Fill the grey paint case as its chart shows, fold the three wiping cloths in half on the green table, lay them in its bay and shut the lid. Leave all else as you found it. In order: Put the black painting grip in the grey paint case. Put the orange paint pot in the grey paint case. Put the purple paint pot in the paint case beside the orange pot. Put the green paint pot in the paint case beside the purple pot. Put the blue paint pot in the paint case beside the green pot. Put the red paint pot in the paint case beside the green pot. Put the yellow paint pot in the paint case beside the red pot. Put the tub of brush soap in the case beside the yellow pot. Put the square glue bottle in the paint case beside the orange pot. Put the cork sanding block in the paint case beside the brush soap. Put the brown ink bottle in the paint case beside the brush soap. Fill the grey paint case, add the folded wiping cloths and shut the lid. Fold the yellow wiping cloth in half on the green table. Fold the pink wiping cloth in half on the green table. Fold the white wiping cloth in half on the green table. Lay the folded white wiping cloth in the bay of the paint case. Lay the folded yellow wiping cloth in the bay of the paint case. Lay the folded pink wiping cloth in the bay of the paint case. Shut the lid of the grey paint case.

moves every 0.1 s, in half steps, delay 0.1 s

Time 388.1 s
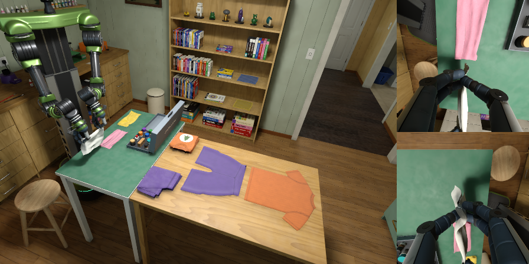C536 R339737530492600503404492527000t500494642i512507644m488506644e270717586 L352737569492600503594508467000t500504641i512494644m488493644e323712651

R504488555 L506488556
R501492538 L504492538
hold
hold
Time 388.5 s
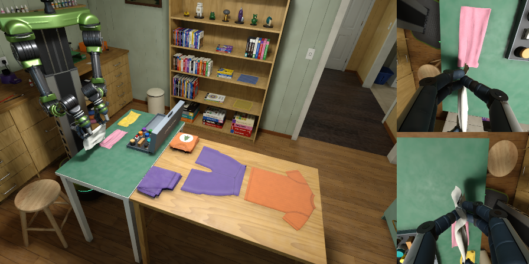C536 R340735537491600503404490527000t500494642i512507644m488506644e270719589 L353735577490599503594510466000t500504641i512494644m488493644e323715657

hold
hold
B500502500
B499507500
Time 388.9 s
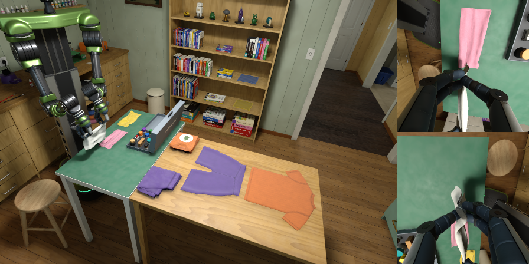C536 R340735538491599504404490527000t500494642i512507644m488506644e269719590 L353735577490599503594510466000t500504641i512494644m488493644e323715657

L500498504 B497516500
B496526501
R503496508499500502500 B494536501
B493544501
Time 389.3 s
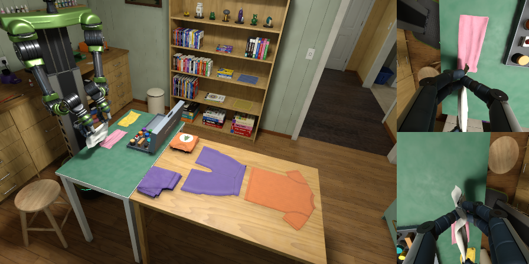C536 R343735544491600504404490527000t500494642i512507644m488506644e272719595 L356735584490599504594510466000t500504641i512494644m488493644e326716662

B492552501
B491558501
B490564501
B489567501
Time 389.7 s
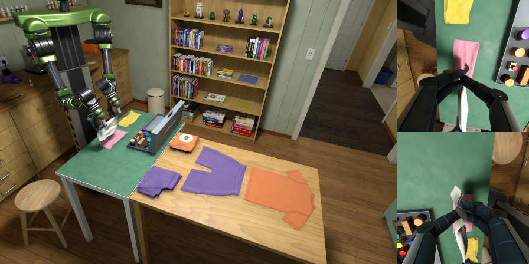C536 R355735564490599504404489527000t500494642i512507644m488506644e283719612 L368735603490599503594510467000t500504641i512494644m488493644e336716680

B489571501
B488572501
B488574501
B489572501
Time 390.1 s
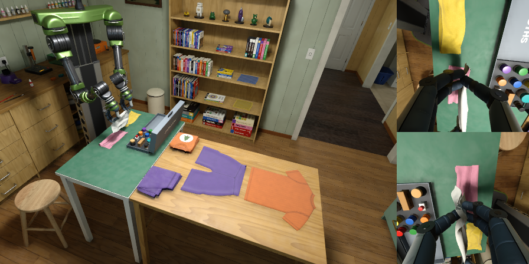C536 R370735590490599504404489527000t500494642i512507644m488506644e298719637 L383735629490599503594510467000t500504641i512494644m488493644e351716705

B489571501
B489567502
B490563502
B491556501
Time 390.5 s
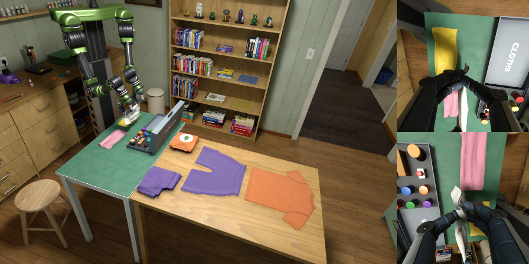C536 R383735612490599504404489526000t500494642i512507644m488506644e313719663 L396735652490599503594510467000t500504641i512494644m488493644e365716731

B492550500
B493542501
B495534501
B496525501
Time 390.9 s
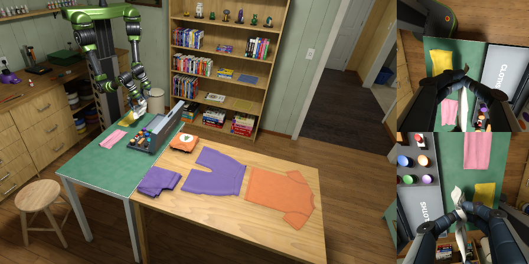C536 R395735633490599503404489526000t500494642i512507644m488506644e323719681 L408735673490599503594510467000t500504641i512494644m488493644e376716750

B498515500
B499506500
hold
hold
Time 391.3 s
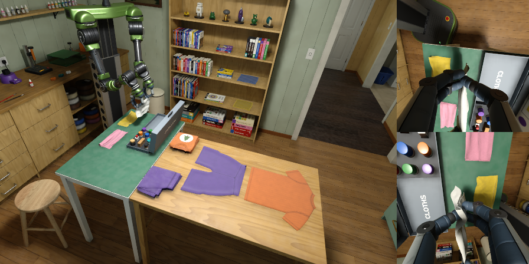C536 R398735638490599503404489526000t500494642i512507644m488506644e327718688 L411735677490599503594510467000t500504641i512494644m488493644e380716756

R497498501
hold
hold
hold
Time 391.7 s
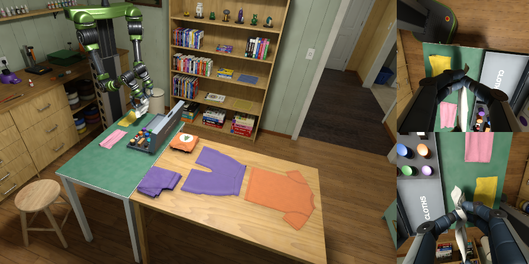C536 R397735637490599504404489526000t500494642i512507644m488506644e327719688 L410735677490599503594510468000t500504641i512494644m488493644e379716756

hold
hold
R510504498 L511502496
R523512494501500503500 L524506492501500503500
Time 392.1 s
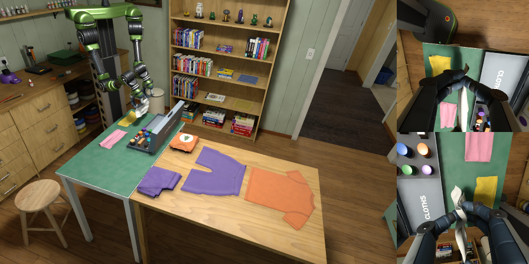C536 R398735637490599504404489526000t500494642i512507644m488506644e327718688 L410735677490599503594510468000t500504641i512494644m488493644e379716756

R541520489 L540510486
R552526485500500504500 L552512481502500505500
R557532483500500504500 L557514479
R557536483 L558516477500500504500
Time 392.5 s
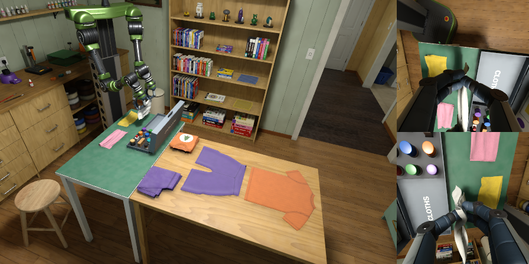C536 R404738635488599504404487526000t500494642i512507644m488506644e330717686 L416737674488599504594512467000t500504641i512494644m488493644e382714754

R553542483501500503500 L557520479500500504500
R546544487503500504500 L552520481500500504500
R539546488502500505500 L546522483502500505500
R534548490 L543522485
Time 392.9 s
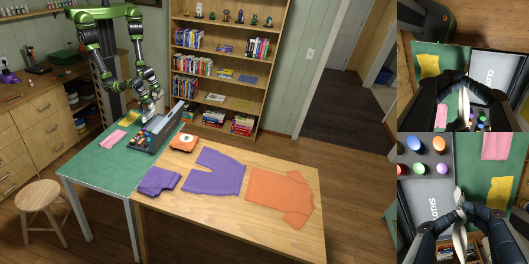C536 R412745632486599505405485526000t500494642i512507644m488506644e336714683 L425740671486599505593515468000t500504641i512494644m488493644e386711750

R526546493 L535524488501500503500
R521544494499500502500 L529524490
R514540498 L521526493
R512536499 L519526494
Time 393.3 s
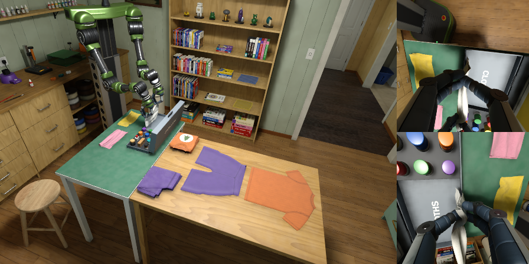C536 R415751631484599506405483526000t500494642i512507644m488506644e339712682 L430743669484599506593517468000t500504641i512494644m488493644e389709748

R512532499 L516522494
R515526496 L519520494
R519520494 L523516494
R523514494 L526514493
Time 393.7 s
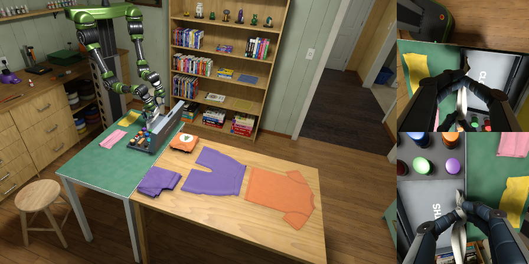C536 R418757630483598506405483526000t500494642i512507644m488506644e340712681 L433747667484599506593517468000t500504641i512494644m488493644e391709747

R526510493 L530510493
R529508492 L530510493
R529508492 L531510491
R529510492499500497500 L531512491
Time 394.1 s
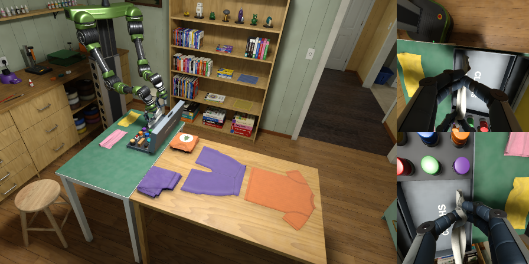C536 R422759629483598506405483526000t500494642i512507644m488506644e343709680 L438749666484599506593517468000t500504641i512494644m488493644e393707745

R529510492 L531516491499500497500
R526512493 L531518491
R526510493499500497500 L531520491497500496500
R526512493498500495500 L530522493497500496500
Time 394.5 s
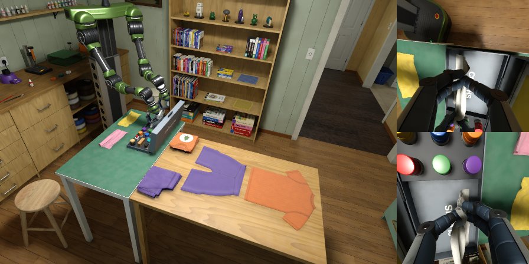C536 R426761627484599505405483526000t500494642i512507644m488506644e346707678 L443752664485599506593516468000t500504641i512494644m488493644e395705744

R524512492 L530524493
R524512492498500495500 L530524493498500495500
R521514493498500495500 L528524493
R521516494 L525528494498500495500
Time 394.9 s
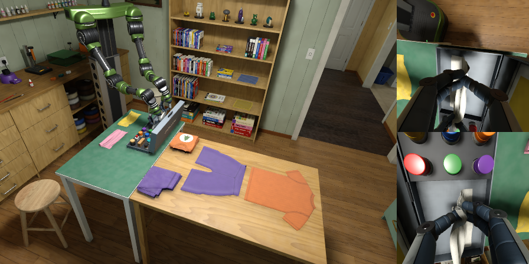C536 R431763626487599505404486526000t500494642i512507644m488506644e349705676 L447756662487599505593514467000t500504641i512494644m488493644e397703742

R519516494498500495500 L523530494498500495500
R516516494498500495500 L522532495496500494500
R516516494496500494500 L521532494496500494500
R513516495 L520532496496500494500
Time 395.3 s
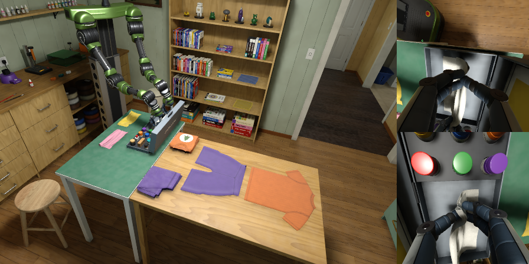C536 R434766624489599504404488526000t500494642i512507644m488506644e351703675 L451761661489599504594512467000t500504641i512494644m488493644e399701741

R513516495498500495500 L518530495498500495500
R512516497498500495500 L515530496498500495500
R510516498498500495500 L512528499498500495500
R507514499498502495500 L509528500
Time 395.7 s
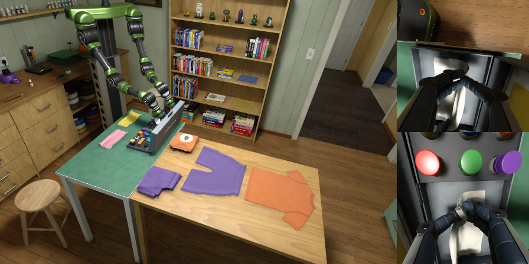C536 R436769623492600503404491526000t500494642i512507644m488506644e352702675 L454766660492600503594509467000t500504641i512494644m488493644e400700740

R504514500498500495500 L506526501498500495500
R504514500498500495500 L506524501
R503514499 L504522500498500495500
R503510499 L504516500
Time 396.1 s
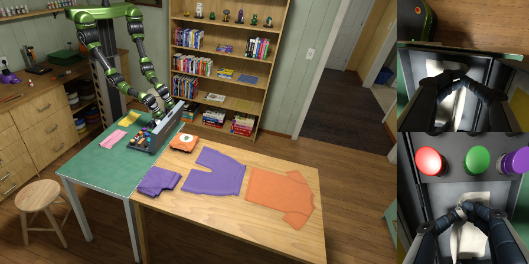C536 R437771623494600502404493526000t500494642i512507644m488506644e352702674 L456770660494600502594507467000t500504641i512494644m488493644e400700739

R500504500499500497500 L502512501
R499502502
hold
hold
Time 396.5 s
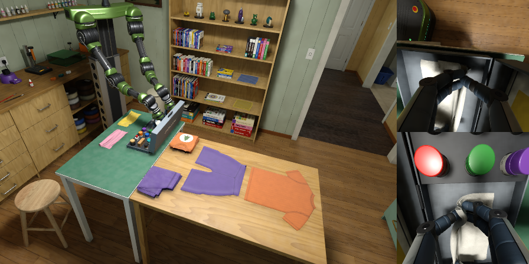C536 R437773623495600502404495526000t500494642i512507644m488506644e352701674 L456772659495600502594505467000t500504641i512494644m488493644e401699739

hold
Rt500513493i500489495m500490495 Lt500489494i500509496m500511495
R499498502499500497500t500495500i500506500m500506500 L498498504499500497500t500507501i500493501m500494501
R499496502t500474504i500525503m500526503 L498498504498500495500t500526505i500479503m500475503
R499496502498500495500t500467504i500528503m500528503 L496496503t500533505i500472503m500472503
R499494502497500492500t500473502i500525501m500525501 L496496503496500494500t500528503i500473502m500474502
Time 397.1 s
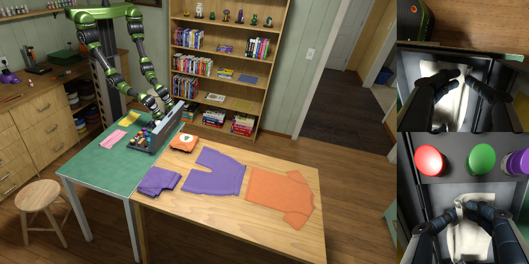C536 R438773623496600502404496526023t500480645i512520646m488520646e352702675 L456772660497600501594503467021t500519644i512482646m488480646e400700739

R499496502497500492500m500514500 L496496503497500492500t500515500m500486500
R499496502497500492500t500495500 L496498503497500492500t500508500i500492500
R499498502497500492500 L496498503497500492500t500507500
R500496500497500492500i500501500m500501500 L497496501497500492500
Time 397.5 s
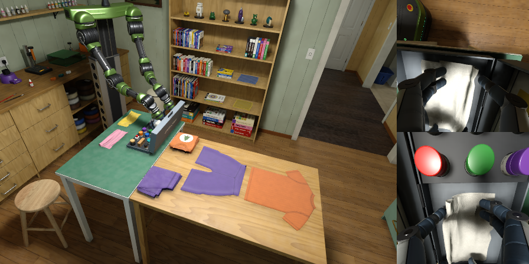C536 R438773623500600500403500526061t500460645i512538646m488538647e350704675 L456772660500600500594500467058t500537646i512462647m488462647e398701741

R500496500497500492500 L498496504497500492500t500505500
R500494500 L498496504497500492500
R500494500498500495500 L496496503
R503494499498500495500 L496496503498500495500
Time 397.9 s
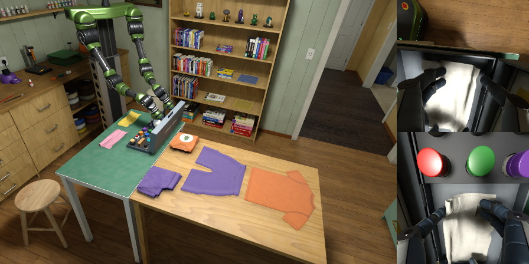C536 R438772622504600499404504526062t500460646i512539646m488539647e348705676 L456772660505600499594495467064t500542646i512461647m488461647e397703742

R503494499497500492500 L497494501498500495500
R504494497497500492500 L497494501496500494500t500498500
R503494499497500492500 L496494503496500494500
R503494499 L496496503497500492500
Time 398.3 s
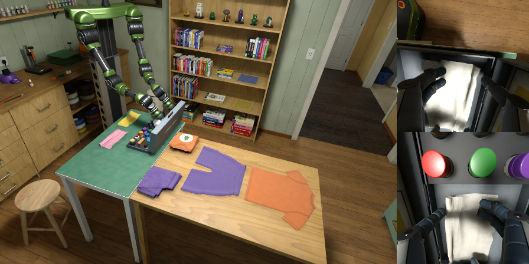C536 R439772622507600498404508526062t500460646i512539646m488539647e347706677 L456771659507600498594493467065t500543646i512461647m488461647e396704743

R502496501498500495500 L496496503
R502496501498500495500 L496496503498500495500t500499500
R502496501
R500496500 L498498504499500497500
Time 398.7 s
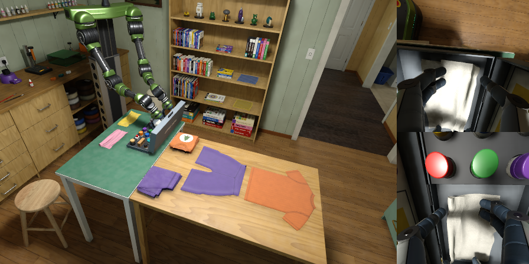C536 R439771621511599497404511526062t500460646i512539646m488539647e346707677 L455771659511599496594489467062t500541646i512461647m488461647e394706744

L499498502
hold
hold
R502500501 L501500503
R504502502 L502502505
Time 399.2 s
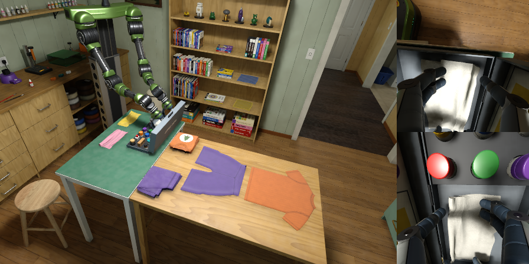C536 R439771621511599497404512526062t500460646i512539646m488539647e346707677 L455771659511599496594488467062t500540646i512461647m488461647e394706745

R506506501 L503504508
R506508501 L505506509
R506510501 L505508509
R504508500 L505508507
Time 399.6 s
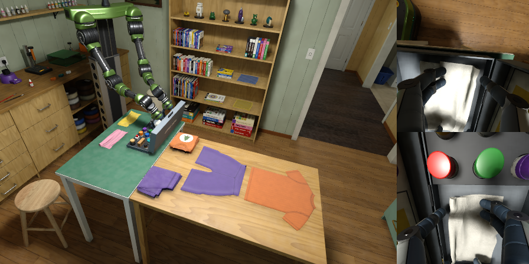C536 R440772621511599497404512526062t500460646i512539646m488539647e347706677 L456772660511599496594488467062t500540646i512461647m488461647e394706745

R502508501 L502508505
R502506501 L500508504
R500504500
R499504502 L499504502
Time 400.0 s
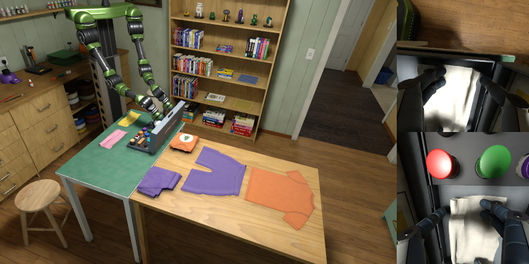C536 R441774621511599497404512526062t500460646i512539646m488539647e348705676 L456773661511599496594488467062t500540646i512461647m488461647e395706745

R499502502
hold
hold
hold
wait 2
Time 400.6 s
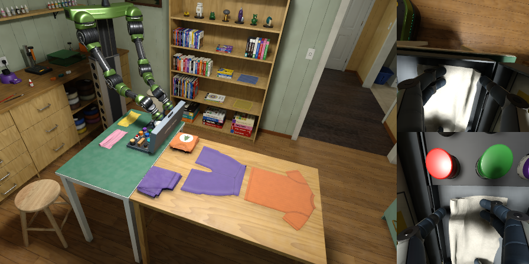C536 R441774621511599497404512526062t500460646i512539646m488539646e348705676 L456774661511599496594488467062t500540646i512462647m488461647e395706745

Li500499500
hold
Ri500500501
hold
Li500498500
hold
Li500498499m500499499
hold
Ri500501500
hold
Li500500501m500500501
Li500501501
hold
Lm500501500
hold
R496502505 L496500503
R491500505 L493500505
R488500505 L488500505
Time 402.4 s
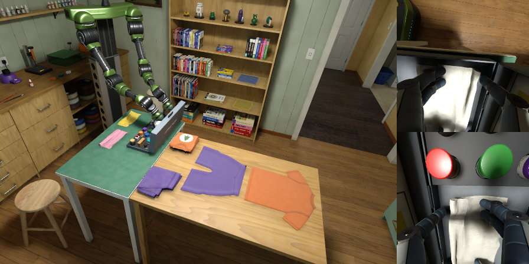C536 R441774621511599497404512526062t500460646i512539647m488539646e348705676 L456774661511599496594488467062t500540646i512461647m488461647e395706745

R486500506i500501500 L486500506
R483500507 L483500507
R481500506 L480500508
R480500508 L480500508
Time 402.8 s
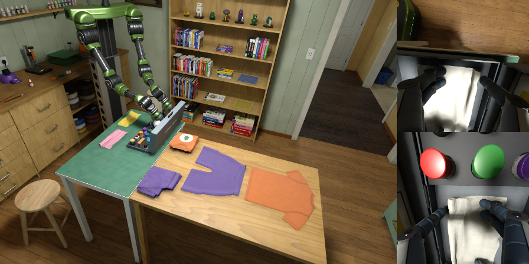C536 R440774621511599497404512526062t500460646i512539647m488539646e346706677 L455774661511599496594488467062t500540646i512462647m488461647e394707746

R480500508 L480500508m500499500
R481500506i500502500 L480500508
R481500506m500501501 L480500508
R483500507 L481500506i500498500
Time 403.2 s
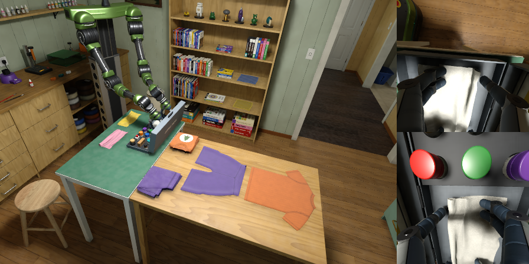C536 R437774622511599497404512526062t500460646i512539646m488539646e344709678 L451774662511599496594488467061t500540646i512462647m488461647e392709748

R483500507 L481500506
R486500506 L484500506
R487502505 L486500506
Rm500502500
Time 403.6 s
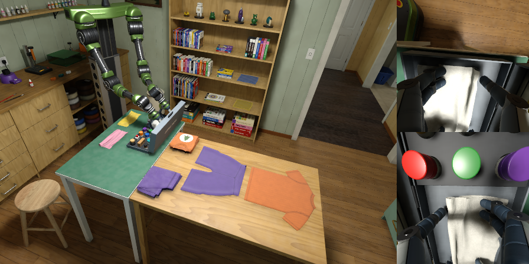C536 R434774623511599497404512526062t500460646i512539646m488538647e341710680 L449774663511599496594488467062t500540646i512461646m488461647e390710749

L494500504
hold
Li500498501
Rm500503500
hold
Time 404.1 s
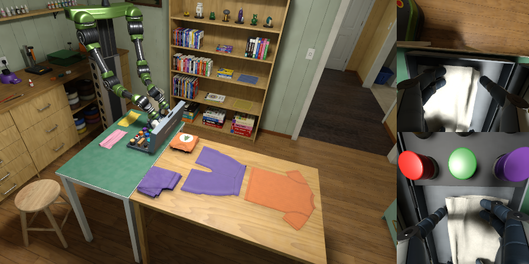C536 R434774623511599497404511526062t500460646i512539646m488538647e341711680 L448774663511599496594488467062t500540646i512462647m488461646e390710750

R497500501 Lm500499500
R497494501i500500501 L499494502i500497500
R497488501 L499488502
R499480502 L499480502
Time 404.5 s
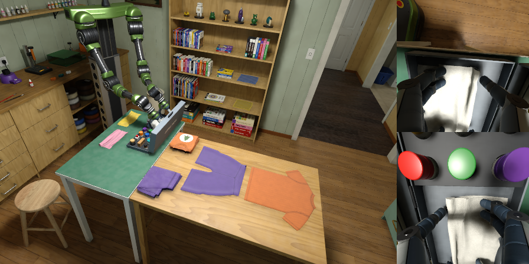C536 R433774623511599497404511526063t500460646i512539647m488540647e341711680 L448774663511599496594488467062t500540646i512461647m488461646e390710750

R499474502m500499500 L499474502i500499500
R496468503 L496468503i500501500
R493464505i500500499 L494462504
R488458507 L488458505i500502500
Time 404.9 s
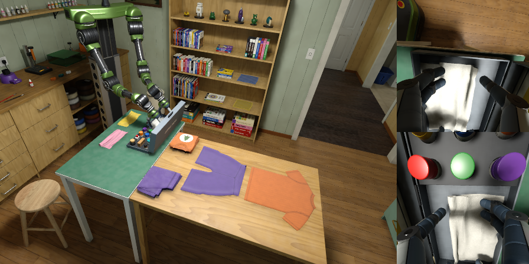C536 R433770623511599497404512526063t500460646i512540647m488540647e340711680 L448770663511599496594488467063t500540646i512460647m488461646e389711750

R482456509 L483456507
R478454509 L478456509i500501500
R475456510 L475456510
R475460510 L475460510
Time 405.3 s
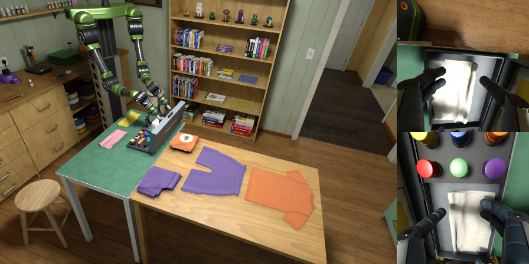C536 R431764624511599497404512526063t500460646i512539646m488540647e338713682 L445764664511599496594488467062t500540646i512461647m488461646e388712752

R478466509 L478466509
R486476506 L485476508
R491486505
hold
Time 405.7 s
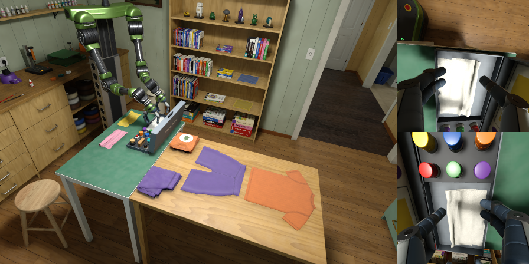C536 R428759625512599497404512526063t500460646i512539646m488540647e335714683 L442759665512599496594488467062t500540646i512461647m488461646e386713753

hold
hold
R504502502t500504500i500496500m500496500 L503502499t500496500i500504500m500504500
R507506499501500503500t500512500i500488500m500488500 L507506499501500503500t500488500i500512500m500512500
R512510497t500512500i500488500m500488500 L513512495t500488500i500512500m500512500
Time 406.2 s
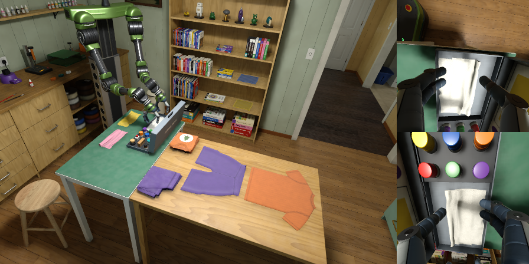C536 R428759625511599497404512526058t500462646i512537646m488537647e335714683 L442759665511599496594488467058t500538646i512463647m488463647e386713753

R515514496502500505500t500511500i500489500m500489500 L518516495502502505500t500490500i500511500m500511500
R520516496502500505500t500508498i500494499m500494499 L521518493502502505500t500492498i500507499m500506499
R521518494501500507500t500503500i500498500m500497500 L521518493503502508500t500497500i500503500m500503500
R521518494501500507500t500507498i500495499m500495499 L521518493t500493498i500505499m500505499
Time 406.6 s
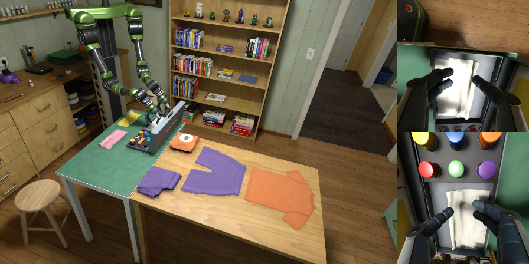C536 R430761624509600498404509526033t500475645i512525646m488525646e338713682 L445761664509600497594491467033t500525645i512475647m488475646e388712751

R521518493501500507500t500514496i500489498m500489497 L521520493503500508500t500486496i500511497m500511498
R521520494503500508500t500498500i500499500m500499500 L524520492501500507500t500502500i500499500m500500501
R521518494503500508500t500493502i500503501m500503501 L524520492503500508500t500506502i500496501m500497501
R521520494503500508500 L524520492501502507500
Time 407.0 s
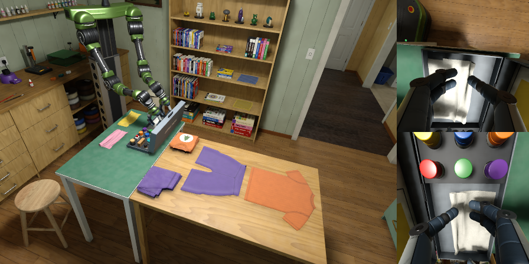C536 R433765623504600499404504526023t500481644i512520645m488520645e343709679 L448764663505600499594495466023t500520644i512480646m488480646e391709748

R521518494501500507500t500497501 L523518494501502507500
R520518496 L521520494501502507500
R514518498500500504500 L516518494t500501500
R512518499500500504500 L511520496503500504500
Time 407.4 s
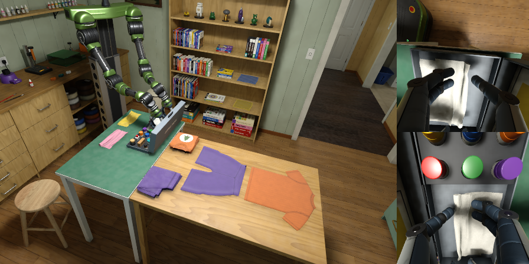C536 R436768622501600500403501526031t500475645i512524646m488523646e348705676 L451767661501600499594499466031t500524645i512476646m488476647e395706745

R507520499 L508518497501500503500
R504520500 L504520500
R500518500 L502520501
R499518502 L500518500
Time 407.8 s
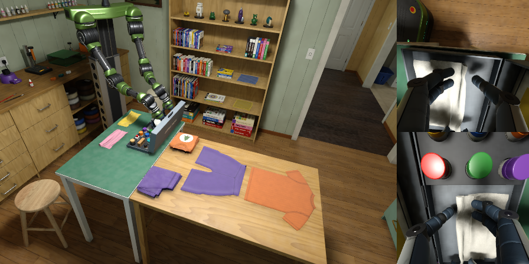C536 R438771621499600500403499526031t500475645i512524646m488523646e350703675 L453771661499600501594501465032t500525645i512476647m488476647e397704743

R499516502 L499518502
R499516502 L499516502
R499512502 L498514504
hold
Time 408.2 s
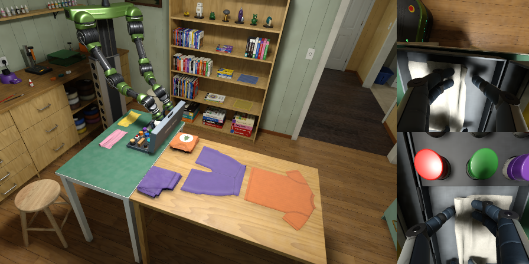C536 R438774621499600500403499526031t500475645i512524646m488523646e351702674 L453774660499600500594501465032t500525645i512476647m488476647e397703742

hold
hold
hold
R496498503 L496498503
R494498504 L494498504
